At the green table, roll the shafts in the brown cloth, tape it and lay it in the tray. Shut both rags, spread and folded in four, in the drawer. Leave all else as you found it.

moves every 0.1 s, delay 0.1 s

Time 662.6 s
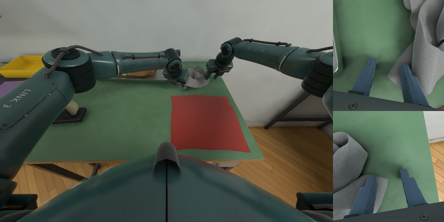C549 R566604399498591541600500504037e592540307 L518605384525585547589500454037e445542316 E500550

hold
R500505500499500500496 L500504500499500501496
hold
R499505500499500499493 L501505499500500501492
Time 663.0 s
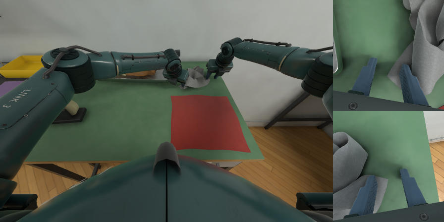C549 R565604399497591541600501505033e591540307 L518605384525584547588500453033e445542316 E500550

R499505500 L502504499
R498505500500500499496 L502504499499499501496
hold
R498505499499500500495 L502505499499500500495
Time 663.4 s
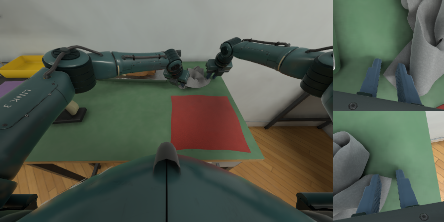C549 R565604399498591541600500504024e591540307 L519605384525585547589500454024e445542316 E500550

R497505499 L503504499
R498504500499500500495 L502504499500500501496
R497505500 L503504499
R498505500500500499493 L502504499500500501493
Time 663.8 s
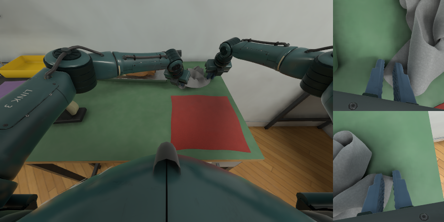C549 R564604399498591541600500504014e591540307 L520605383525584548589500454015e446542316 E500550

R497505500500500499493 L503504499499500500493
R498505500 L502504499499500500495
R498505500499500500495 L502505499
R497505499 L502505499
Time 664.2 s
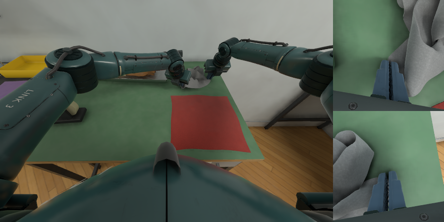C549 R563604399498591542600500504000e590540308 L521605383525584547589499454001e446542316 E500550

R498505499 L502505499
R497505500 L503505498
hold
L501504499
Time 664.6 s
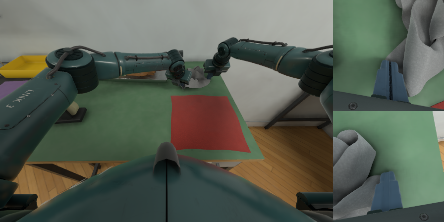C549 R562604399498591541600500504000e590540308 L521605383525584548589500454001e447542316 E500550

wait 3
R500502500
R500502499499500500510
R500500500499500500506
R501498500499499501512
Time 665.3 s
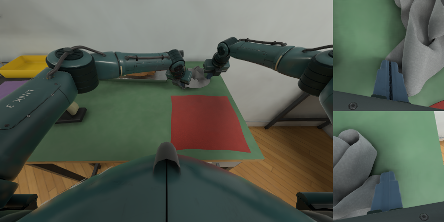C549 R562604398498591541600500504006e590539308 L521605382525584547589500454001e447542316 E500550

R502498500499499502500
R505500500499499503519
R505501500499499503500
R505501500499499503513
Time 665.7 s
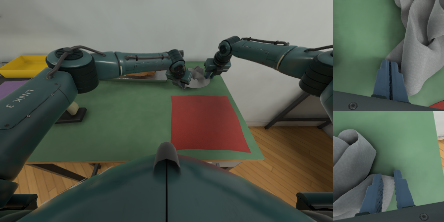C549 R563603398495592539600503506025e591540307 L521605382525584547589500454001e447542316 E500550

R504501500499498503500
R504501500499498503506
R504501500
R503501500500500501500
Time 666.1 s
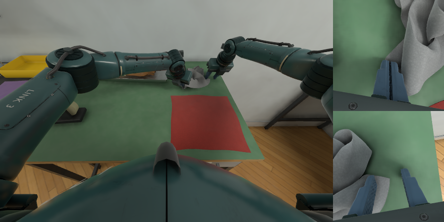C549 R565603398490592538599507508040e592541306 L521605382525584547589500454001e447542316 E500550

R501501501500500501500
hold
hold
hold
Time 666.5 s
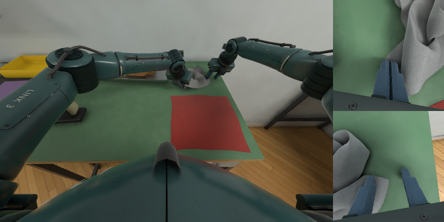C549 R565603398489592538599508508040e592541306 L521605382525584547589500454001e447542316 E500550

R500500499
R499500498
R500500498
R500499497
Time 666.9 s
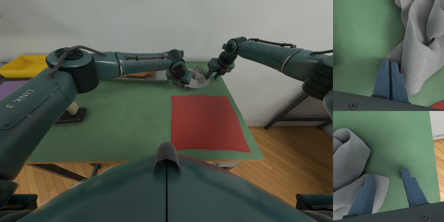C549 R565603397489592538599508508040e593541306 L521605382525584547589500454001e447542316 E500550

hold
R500500498
hold
hold
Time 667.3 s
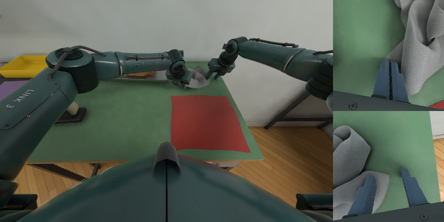C549 R565603396489592538599508508040e594541305 L521605382525584547589500454001e447542316 E500550

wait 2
R500502501
R500503501
R500504500
R500504500
R500504500
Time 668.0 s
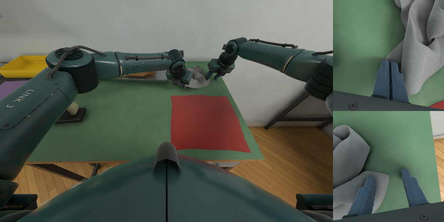C549 R565604396489592538599508508040e594541305 L521605382525584547589500454001e447542316 E500550

R500505500500500500500
hold
hold
hold
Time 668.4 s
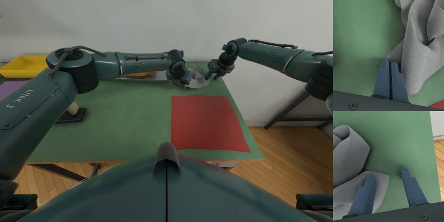C549 R565604397490592539599508508040e594541305 L521605383525584548589500454001e447542316 E500550

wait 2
R500505500499500500495
R499505500
R496504500500500501494
R495504499
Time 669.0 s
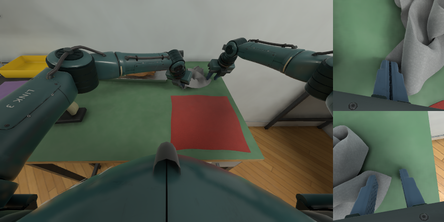C549 R565604397491592539599507507032e594541306 L521605382525584547589500454001e447542316 E500550

R494505499499499501495
R494505499
R494504500499500501495
R493504500
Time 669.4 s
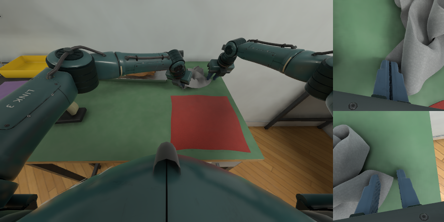C549 R564604396491592539600507507023e594541306 L521605382525584547589500454001e447542316 E500550

R494504500500499502495
R493505500
R494505500499499501495
hold
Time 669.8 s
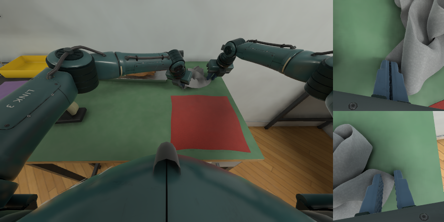C549 R563604396490592539599507508014e594541306 L521605383525584548589500454001e447542316 E500550

R494504500499500501493
R494504499500500501493
R497505499500500500495
R498505500
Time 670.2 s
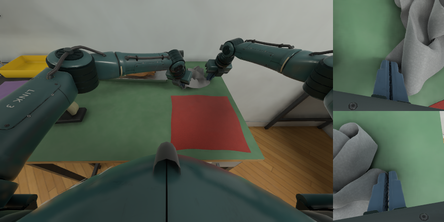C549 R562604396490591539599508508002e593541306 L522605382525584547589499454001e447542316 E500550

R497505500
hold
R497505499
hold
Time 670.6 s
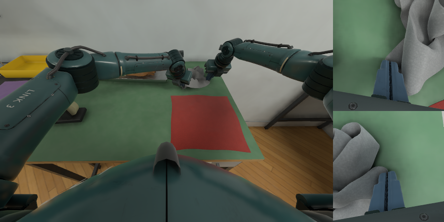C549 R561604396490591539599508508002e593541306 L522605382525584547589500454001e447542316 E500550

hold
R500505500
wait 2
R500503500 L500502500
R500499499500500499500 L499499500499499501500
R500493499500501498500 L499493500499498501500
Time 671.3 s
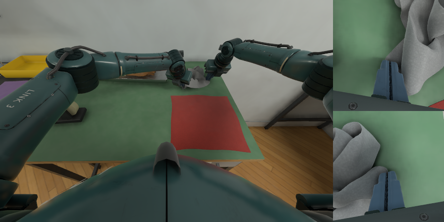C549 R561604396490592539599508508002e593541306 L521605382525585547589500454001e447542316 E500550

R501487499501501498500 L498486499500498501500
R501483498501502499500 L497483499500496500500
R503483497501503499500 L496483499500494499500
R503484495502503500500 L496483499500493498500
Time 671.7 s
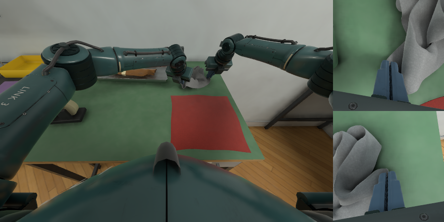C550 R561598395493591540600506505002e595537305 L520599382522585548591500458001e446538316 E500550

R503484494502504501500 L496484499500492498500
R504484494502505502500 L495484499500492498500
R503484494502504501500 L495484499500492497500
R504484494502504501500 L494485499500491497500
